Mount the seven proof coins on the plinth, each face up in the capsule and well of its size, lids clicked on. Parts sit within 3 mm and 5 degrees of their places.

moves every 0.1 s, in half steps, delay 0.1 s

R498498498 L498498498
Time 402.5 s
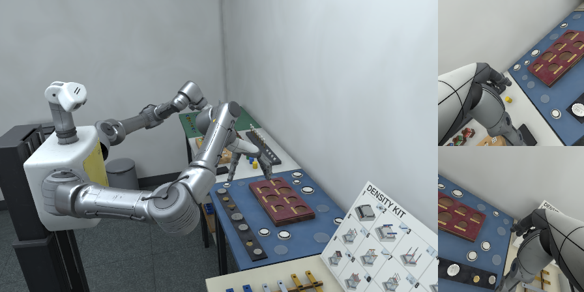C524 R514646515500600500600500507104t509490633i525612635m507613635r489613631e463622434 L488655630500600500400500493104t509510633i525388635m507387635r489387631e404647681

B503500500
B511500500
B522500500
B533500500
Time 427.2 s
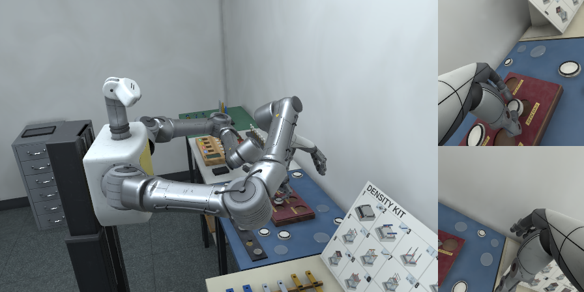C524 R558646518500600500600500507104t509490633i525612635m507613635r489613631e508622437 L545698559504600497405505530011t516469623i518430624m507452568r489454560e488652652

L500510492502500502500
L502520482505500507500
L503524484
L502520490
L498516498
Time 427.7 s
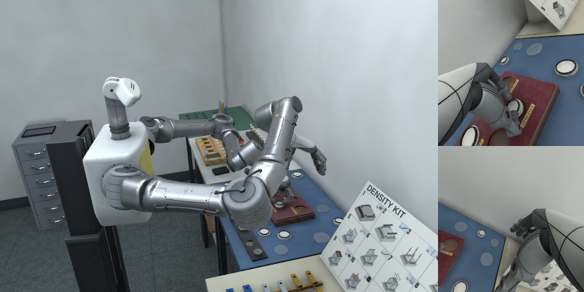C524 R558646518500600500600500507104t509490633i525612635m507613635r489613631e508622437 L546702556501600499405501530011t516469623i518430624m507452568r489454560e490653649

L496510499
L498506502
L498504500
hold
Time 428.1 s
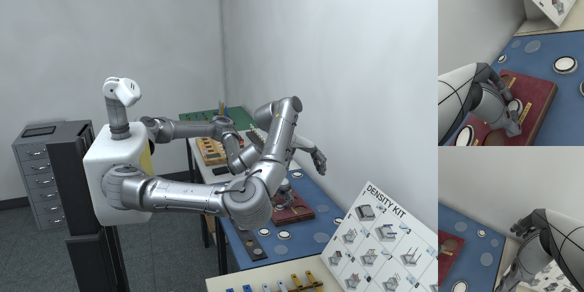C524 R558646518500600500600500507104t509490633i525612635m507613635r489613631e508622437 L546705556501600499405501530011t516469623i518430624m507452568r489454560e490655649

Lt502491496i501508497m500499500r500499500
hold
hold
L498498502t501493498i500506498
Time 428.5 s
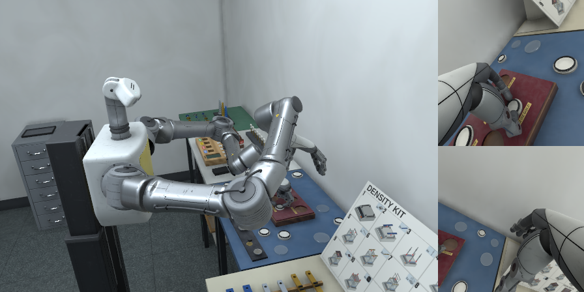C524 R558646518500600500600500507104t509490633i525612635m507613635r489613631e508622437 L546705556501600499405501530012t516469622i518430624m507451568r489454560e490655648

L498496502t500498500i500502500
L498490500t500500501i501500500
L500484502t500501500i501499500
L502474511500502500500t500502500
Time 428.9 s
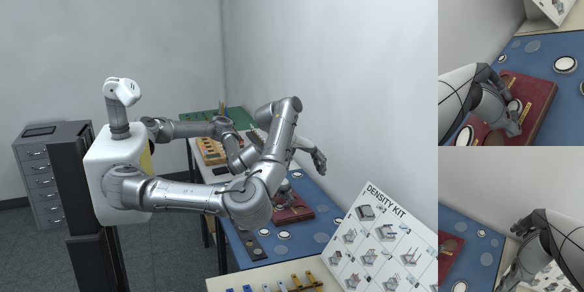C524 R558646518500600500600500507104t509490633i525612635m507613635r489613631e508622437 L546704556501600499405501530012t516469623i518430624m507451568r489453560e490655649

L509466526500506500500t499504500i499497500m500501503r500501503
L522466555500514500500t499506500i498494500m500501506r500502506
L534470584500520500500t499508500i498492500m500500506r500503507e464452558
L541478600500522500500m500500507r500502507e457448563
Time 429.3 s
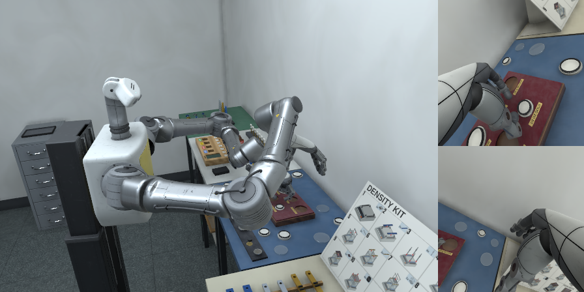C524 R558646518500600500600500507104t509490633i525612635m507613635r489613631e508622437 L548699561501600499406501534017t516472623i518426624m507452571r489455563e488650653

L543482602500522500500m500501506r500501505
L541490602500524500500m500501505
L543492600500524500500r500500502
L543498600500524500500
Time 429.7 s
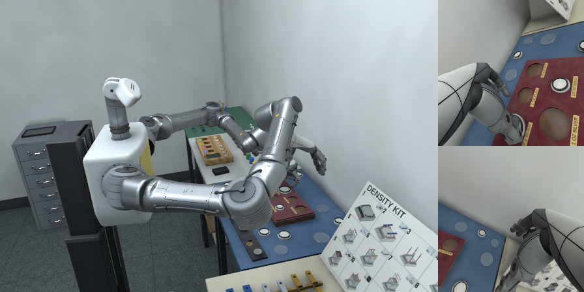C524 R558646518500600500600500507104t509490633i525612635m507613635r489613631e508622437 L557695582500600499413501550025t515478623i517420624m507453579r489457570e479640665

L541502600500524498500m500500501
L541506602500524498500
L541508600500522498500
L542508598500524500500
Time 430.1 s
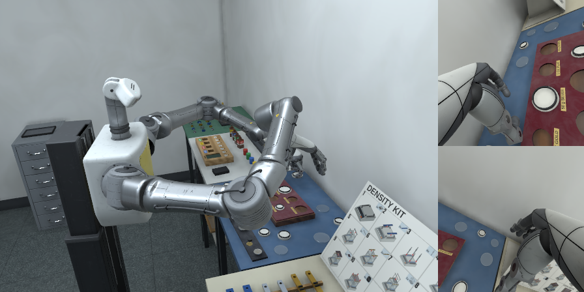C524 R558646518500600500600500507104t509490633i525612635m507613635r489613631e508622437 L566696603501600499423501564025t515478623i517420624m507453580r489457571e474635670

L542512598502524500500
L537512589502522500500
L532512578502518498500
L522508555502514498500
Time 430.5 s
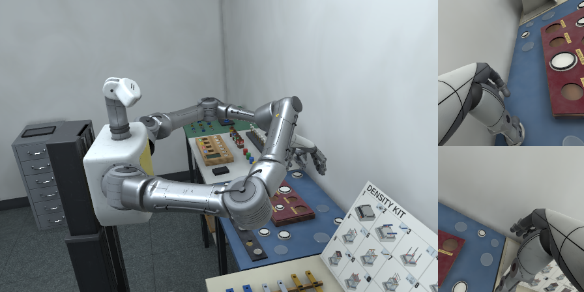C524 R558646518500600500600500507104t509490633i525612635m507613635r489613631e508622437 L575699624500600498434501575025t515478623i517420624m507453580r489457571e476637668

L513504537502510498500
L507500518502506500500
L504500511
hold
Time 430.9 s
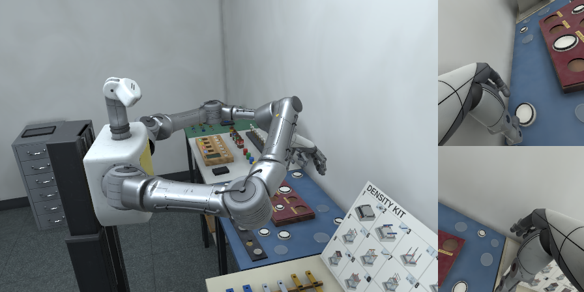C524 R558646518500600500600500507104t509490633i525612635m507613635r489613631e508622437 L579700633501600499440501580025t515478623i517420624m507453580r489457571e479640665

hold
hold
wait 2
L496496497
hold
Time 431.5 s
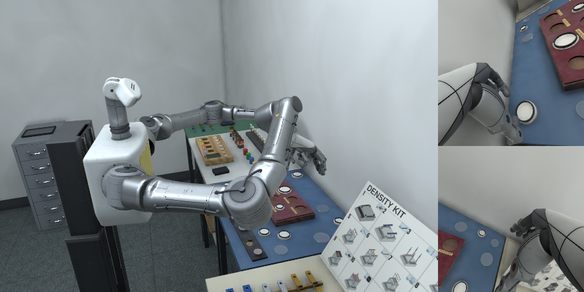C524 R558646518500600500600500507104t509490633i525612635m507613635r489613631e508622437 L579701633500600499440501580025t515478623i517420624m507453580r489457571e480640665

L498496498
hold
hold
L495516495e505506493
L492534490e505514493
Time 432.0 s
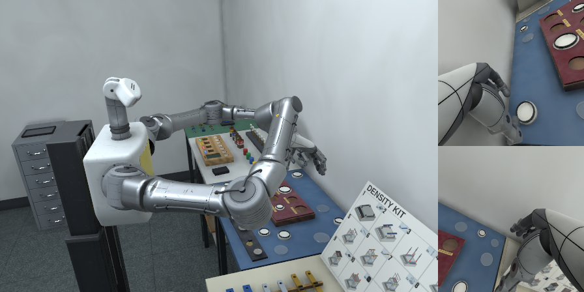C524 R558646518500600500600500507104t509490633i525612635m507613635r489613631e508622437 L579700633500600499440501580025t515478623i517420624m507453580r489457571e480640664

L492542490
L495538495
L496526497
L498516498
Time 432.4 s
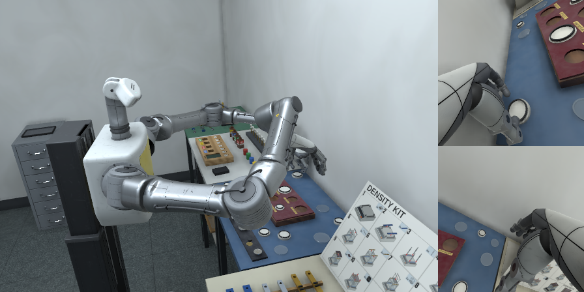C524 R558646518500600500600500507104t509490633i525612635m507613635r489613631e508622437 L578708632500600499440501580025t515478623i517420624m507453580r489457571e480643664

L498508498
L496506499
hold
hold
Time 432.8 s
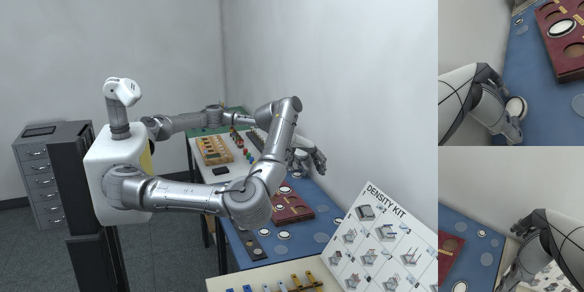C524 R558646518500600500600500507104t509490633i525612635m507613635r489613631e508622437 L578711632500600499440501580025t515478623i517420624m507453580r489457571e480645664

L498496498
hold
Lt500498500i500502500
Lt501495500i501506500
hold
Lt501495500i501505500
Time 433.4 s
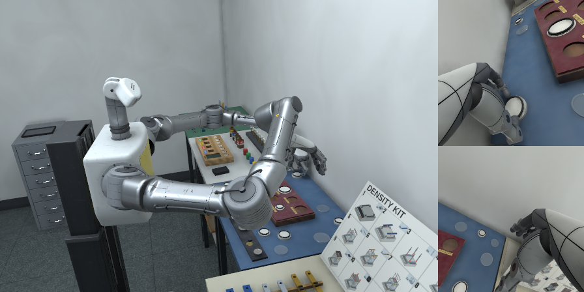C524 R558646518500600500600500507104t509490633i525612635m507613635r489613631e508622437 L578711632500600499440501580023t515477623i517422624m507453580r489457571e480645664

Lt500497499i500503499
Lt501494498i501506497m500500497r500499498
Lt500491497i501509496r500500497
Lt501491498m500500496r500500497
Lt501491498m500500497r500500497
Lt501491498m500500497r500500497
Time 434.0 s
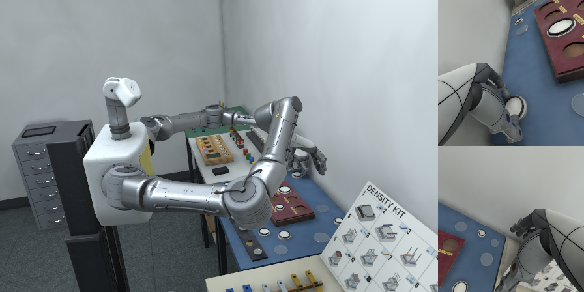C524 R558646518500600500600500507104t509490633i525612635m507613635r489613631e508622437 L578711632500600499440501580022t515476623i517423624m507453577r489457568e480645664

Lt501491498m500500497r500500497
hold
Lt501491498m500500497r500499497
hold
Lt501491498m500500497r500499497
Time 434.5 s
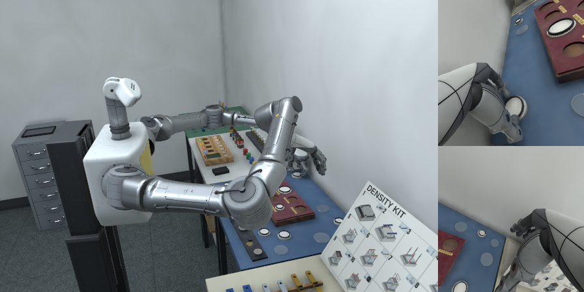C524 R558646518500600500600500507104t509490633i525612635m507613635r489613631e508622437 L578711632500600499440501580022t515476623i517423624m507453573r489456565e480645664

hold
L498496498t501491498m500499497r500499498
L498494498
L498492498
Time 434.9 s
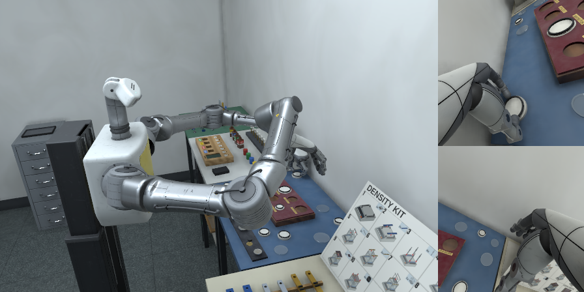C524 R558646518500600500600500507104t509490633i525612635m507613635r489613631e508622437 L579711632500600499440501580022t515476623i517423624m507452569r489455561e480645664

L496490499t501491498r499499499
L496488499
L496484499
L498480498
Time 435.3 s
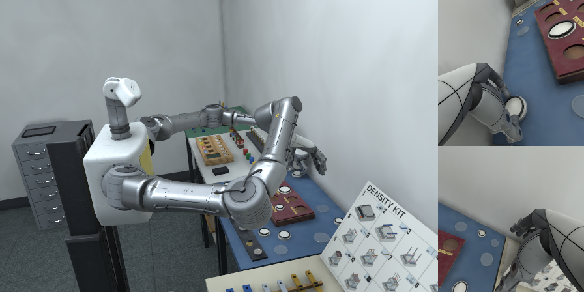C524 R558646518500600500600500507104t509490633i525612635m507613635r489613631e508622437 L578710632500600499440501580022t515476623i517423624m507452568r488454560e480644664

L496474497
L491466492500498500500
L487458483500496500500
L474454464500492500500e487466516
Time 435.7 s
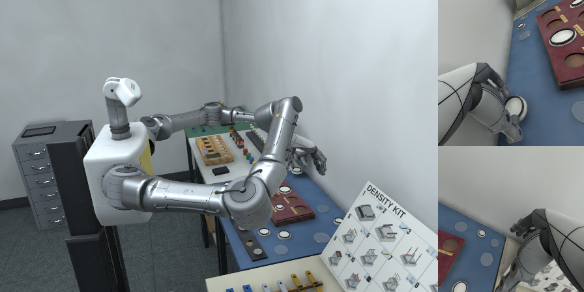C524 R558646518500600500600500507104t509490633i525612635m507613635r489613631e508622437 L578704631500600499439501580022t515476623i517423624m507452568r488454560e479642665

L462456446500486500500
L449464429500480500500
L441474415498478500500
L438486410498476502500
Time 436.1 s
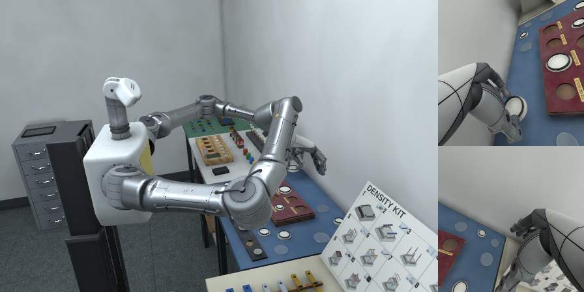C524 R558646518500600500600500507104t509490633i525612635m507613635r489613631e508622437 L570696619501600500431501572022t515476623i517423624m507452568r488454560e473634670

L437494408498476502500
L438498410498476502500
L437502408498476500500
L438506410498476500500
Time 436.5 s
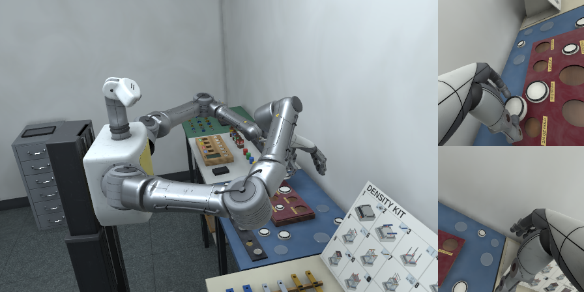C524 R558646518500600500600500507104t509490633i525612635m507613635r489613631e508622437 L558695601500600499420501560022t515476623i517423624m507452568r488454560e470632673

L438508410498476502500
L444508420498478502500
L453508430498480502500
L465506448500486500500
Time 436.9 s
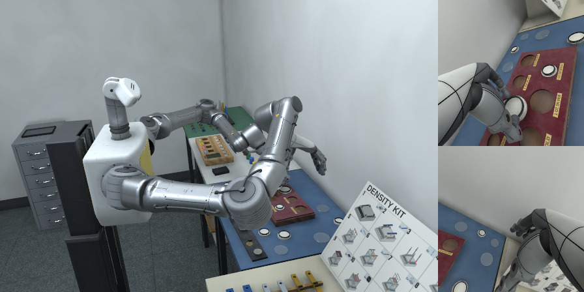C524 R558646518500600500600500507104t509490633i525612635m507613635r489613631e508622437 L546697584500600498411501546022t515476623i517423624m507452568r488454560e472639671

L476504467500492500500
L485502481500496500500
L492500490
L495500495500498502500
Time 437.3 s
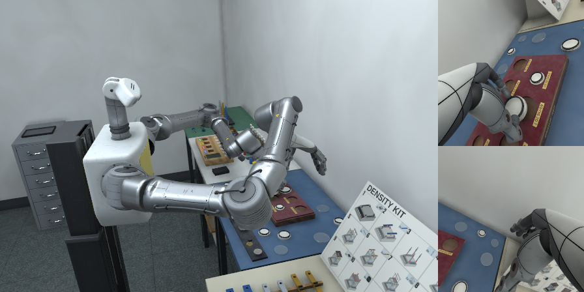C524 R558646518500600500600500507104t509490633i525612635m507613635r489613631e508622437 L542698577501600498409501540022t515476623i517423624m507452568r488454560e476644668

hold
L498498500500500500500
hold
L498498500
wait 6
L498510491502500498500
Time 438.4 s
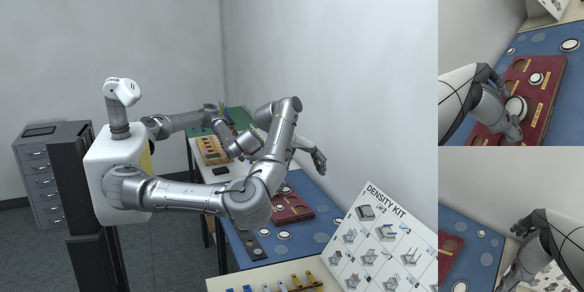C524 R558646518500600500600500507104t509490633i525612635m507613635r489613631e508622437 L541698577500600498408501540022t515476623i517423624m507452568r488454560e476644667

L495520483
L497524485502500498500
L498522491
L496516497t500491498
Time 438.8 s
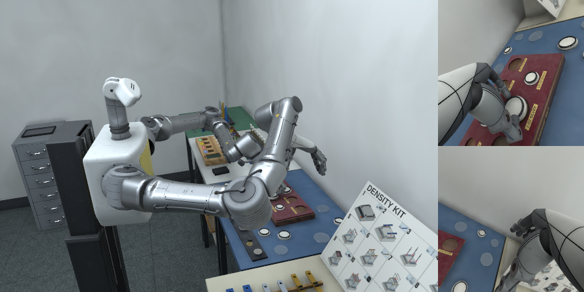C524 R558646518500600500600500507104t509490633i525612635m507613635r489613631e508622437 L541702575501600499408501540022t515476623i517423624m507452568r488454560e477647666

L496510499t500491498
L498506500t500491498
Lt500491498
L498500500t500491498
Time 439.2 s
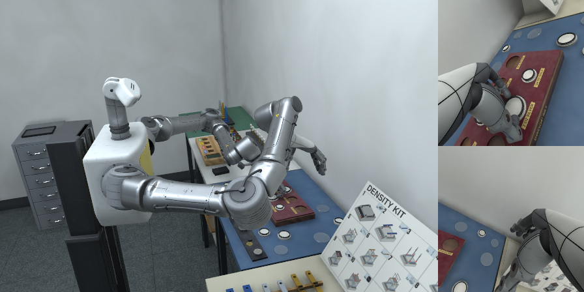C524 R558646518500600500600500507104t509490633i525612635m507613635r489613631e508622437 L541705574501600499408501540022t515476623i517423624m507452568r488454560e477649665

L498500500t500491498
Lt500491498
Lt500491498
Lt500493498i501507498
Lt500498500i500502500
L498496500t500501500i500499500
L498492500
L498484498t500502500i500498500e504488499
L494472489t499503500i499496500m500501504r500501504e509482496
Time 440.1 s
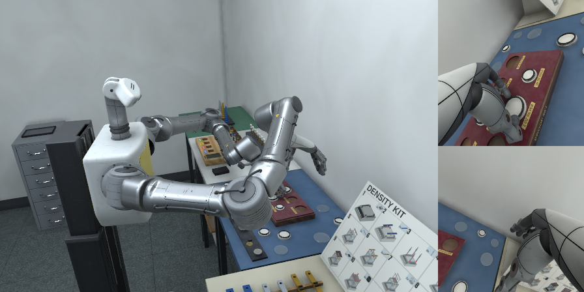C524 R558646518500600500600500507104t509490633i525612635m507613635r489613631e508622437 L541704574501600499408501540023t515477623i517423624m507452568r488454560e477649665

L491464476m500500506r501503507e516480489
L481466443500504498500i500498500m500500506r501503507e532492470
L472472415500506498500m500500507r500501506e549502447
L467484398500506500500r500500504
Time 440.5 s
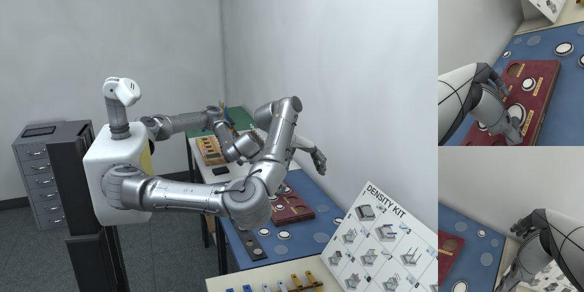C524 R558646518500600500600500507104t509490633i525612635m507613635r489613631e508622437 L540699569502600499409502541027t515479623i516419624m507452574r489456566e481646663

L468492394500506500500m500501504r500500503
L466504393500508498500m500500502
L467508398498508498500r500500501
L468514406498506500500m500500501e540522422
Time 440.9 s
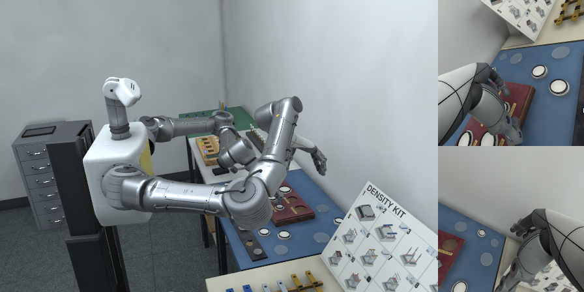C524 R558646518500600500600500507104t509490633i525612635m507613635r489613631e508622437 L533697548502600499411502545027t515480623i517419624m507453579r489457571e492650648

L473512419500504500500e532518429
L479510441500504500500e521518447
L485506462e511516467
L492504480498502500500e505508483
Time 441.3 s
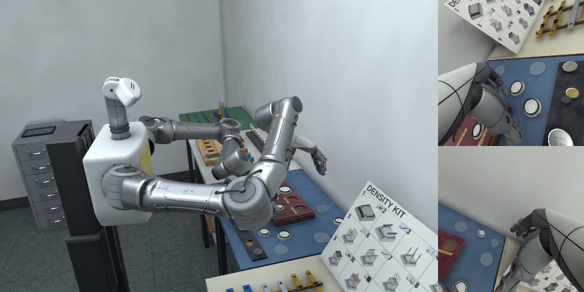C524 R558646518500600500600500507104t509490633i525612635m507613635r489613631e508622437 L528700531502600499412502548027t515480623i517419624m507453580r489456571e499654633

L496500489
L497500495
hold
hold
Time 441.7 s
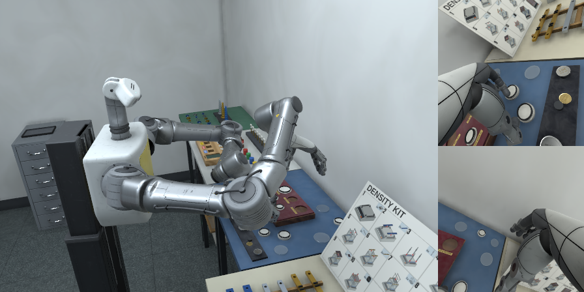C524 R558646518500600500600500507104t509490633i525612635m507613635r489613631e508622437 L527700528502600499413503549027t515480623i517419624m507453580r489456571e500655630

hold
hold
hold
L497498504
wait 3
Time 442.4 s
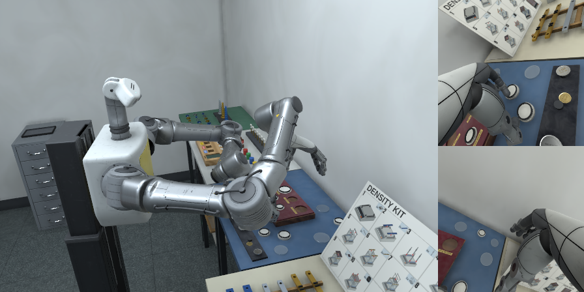C524 R558646518500600500600500507104t509490633i525612635m507613635r489613631e508622437 L527700528502600499413503549027t515480623i517419624m507453580r489456571e500655631

L497518495t500497500i500504500
L498536491t501495500i501505500
L498542491
L499536496500500498500t500497499i500503499
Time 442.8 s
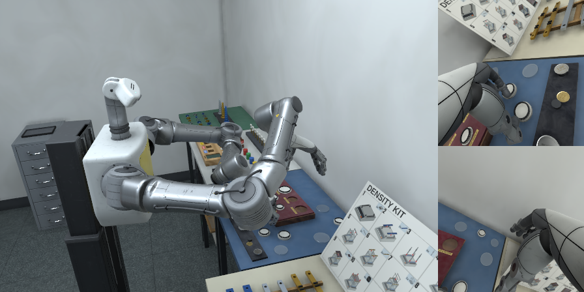C524 R558646518500600500600500507104t509490633i525612635m507613635r489613631e508622437 L527704527502600499413502549023t515477623i517422624m507453580r489456571e499658630

L498528500t500499500i500501500
L498518500
L498510502
L498506502
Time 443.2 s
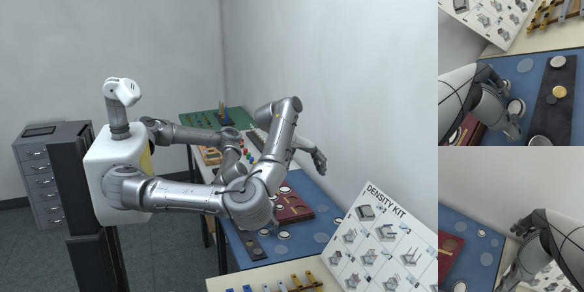C524 R558646518500600500600500507104t509490633i525612635m507613635r489613631e508622437 L527710526503600499413503549020t516475622i517425624m507453580r489456571e498662629

hold
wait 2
Lt501496500i500504500
Lt501495500i500505500
Lt501495500i501505500
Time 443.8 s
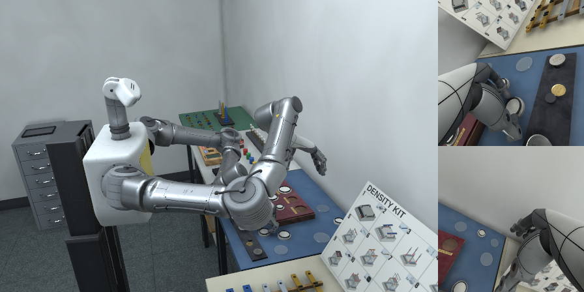C524 R558646518500600500600500507104t509490633i525612635m507613635r489613631e508622437 L527711526503600499413503549019t516474623i518425624m507453580r489456571e498663629

Lt500498499i500502499
Lt501495498i501505498m500500499r500500499
Lt501492498i501508497m500500496r500500497
Lt501491498
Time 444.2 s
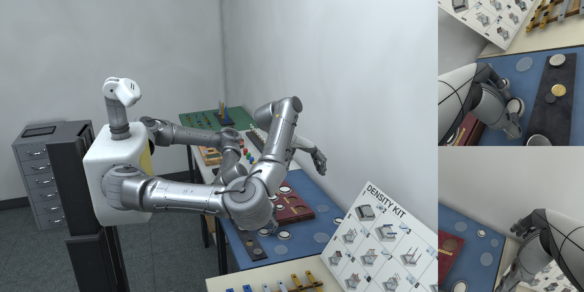C524 R558646518500600500600500507104t509490633i525612635m507613635r489613631e508622437 L527711526503600499413503549016t516473622i518427624m507453580r489456571e498663629

Lt501491498i501509497m500500497r500500497
Lt501491498m500500497r500500497
Lt501491498m500500497r500500497
hold
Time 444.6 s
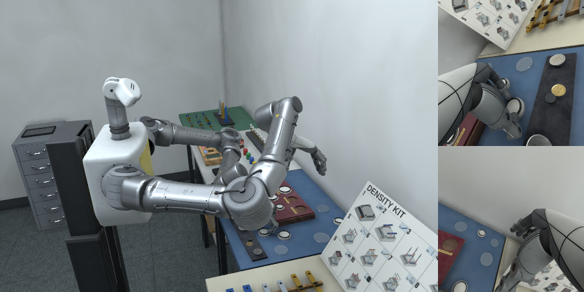C524 R558646518500600500600500507104t509490633i525612635m507613635r489613631e508622437 L527711526503600499413503549016t516472623i517427624m507453575r489456567e498663629

Lt501491498m500500497r500499497
hold
Lt501491498m500500497r500499497
L498496500t501491498m500500497r500499497
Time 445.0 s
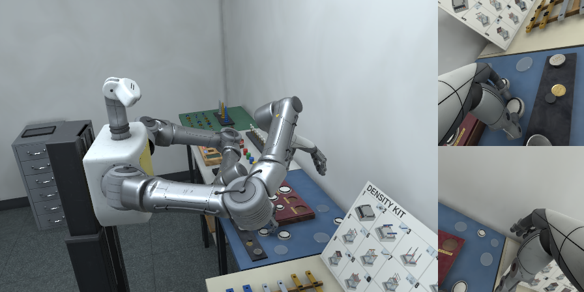C524 R558646518500600500600500507104t509490633i525612635m507613635r489613631e508622437 L527711526503600499413503549016t516472623i517427624m507453572r489456563e498663629

L498494500
L498492500t501491497m500499498r500499499
L500490502
L500488502
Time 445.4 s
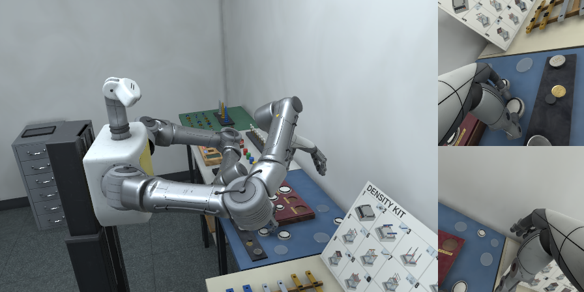C524 R558646518500600500600500507104t509490633i525612635m507613635r489613631e508622437 L527711526503600499413503549016t516472623i517427624m507453569r489454561e498663629

L498484502e504486503
L495478503e505480503
L496470507
L499462516
